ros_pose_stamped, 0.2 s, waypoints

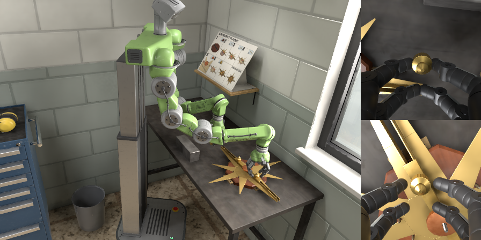R 581 -176 878, 0 0 -100, -100 -7 0, 32, tips 18 -24 146, 18 24 146, -18 23 146, -18 -24 147. L 360 27 926, -1 0 -100, -57 82 0, 18, tips 18 18 146, 18 -16 146, -18 -5 142, -18 6 142. Base. Camera 240 -1457 1864, -5 88 -48, 100 8 5
right_pose: {position: {x: 0.5808, y: -0.1761, z: 0.8779}, orientation: {x: 0.732, y: -0.681, z: -0.002, w: 0.002}}
right_gripper: {position: 0.0318}
right_thumb: {thumb_x: 0.0182, thumb_y: -0.0241, thumb_z: 0.1464}
right_index: {index_x: 0.0184, index_y: 0.0238, index_z: 0.1464}
right_middle: {middle_x: -0.0184, middle_y: 0.0233, middle_z: 0.1464}
right_ring: {ring_x: -0.0184, ring_y: -0.0239, ring_z: 0.1466}
left_pose: {position: {x: 0.3600, y: 0.0265, z: 0.9259}, orientation: {x: 0.301, y: -0.953, z: 0.001, w: 0.003}}
left_gripper: {position: 0.0182}
left_thumb: {thumb_x: 0.0185, thumb_y: 0.0181, thumb_z: 0.1463}
left_index: {index_x: 0.0184, index_y: -0.0160, index_z: 0.1459}
left_middle: {middle_x: -0.0184, middle_y: -0.0054, middle_z: 0.1419}
left_ring: {ring_x: -0.0184, ring_y: 0.0058, ring_z: 0.1417}
base: {forward: 0.0000, left: 0.0000, turn_left: 0.000}

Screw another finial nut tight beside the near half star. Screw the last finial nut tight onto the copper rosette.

right_pose: {position: {x: 0.5732, y: -0.1794, z: 0.8777}, orientation: {x: 0.881, y: -0.472, z: -0.001, w: 0.002}}
right_thumb: {thumb_x: 0.0182, thumb_y: -0.0239, thumb_z: 0.1463}
right_index: {index_x: 0.0184, index_y: 0.0232, index_z: 0.1464}
right_middle: {middle_x: -0.0184, middle_y: 0.0229, middle_z: 0.1463}
right_ring: {ring_x: -0.0184, ring_y: -0.0236, ring_z: 0.1466}
left_pose: {position: {x: 0.3601, y: 0.0265, z: 0.9261}, orientation: {x: 0.301, y: -0.953, z: 0.001, w: 0.003}}
left_gripper: {position: 0.0031}
left_thumb: {thumb_x: 0.0185, thumb_y: 0.0017, thumb_z: 0.1399}
left_index: {index_x: 0.0184, index_y: 0.0086, index_z: 0.1341}
left_middle: {middle_x: -0.0184, middle_y: 0.0058, middle_z: 0.1360}
left_ring: {ring_x: -0.0184, ring_y: -0.0046, ring_z: 0.1364}
base: {forward: 0.0000, left: -0.0001, turn_left: 0.000}
